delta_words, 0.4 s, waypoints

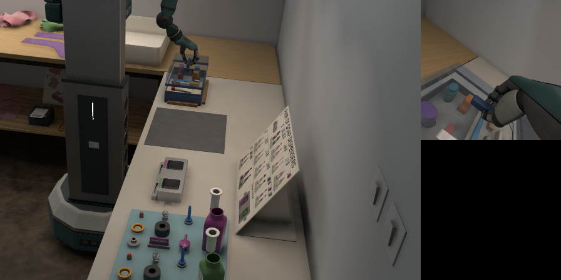R -20 873 2189, 4 99 14, 100 -2 -8, 11, tips 15 35 124, 21 61 125, 5 61 125. Base. Camera 1026, 5 51 86, 100 -10 0

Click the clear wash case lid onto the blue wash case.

R left 5 down 16 near 1 tipaway 0 close 11t502516494i500490497m500493497 B500500500
